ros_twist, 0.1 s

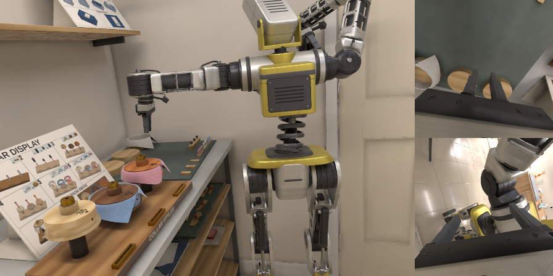R 175 -161 392, -72 -24 -65, -69 19 70, 110. L 200 577 160, 1 11 -99, -100 3 0, 26. Base. Camera -1176 152 467, 96 11 -26, 9 -99 -11

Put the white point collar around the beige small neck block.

right_twist: {linear: {x: 0.000, y: 0.000, z: 0.000}, angular: {x: 0.00, y: 0.00, z: 0.00}}
right_gripper: {position: 0.110}
left_twist: {linear: {x: 0.183, y: 0.118, z: -0.027}, angular: {x: 0.10, y: 0.01, z: 0.31}}
left_gripper: {position: 0.026}
cmd_vel: {linear: {x: 0.000, y: 0.000}, angular: {z: 0.00}}
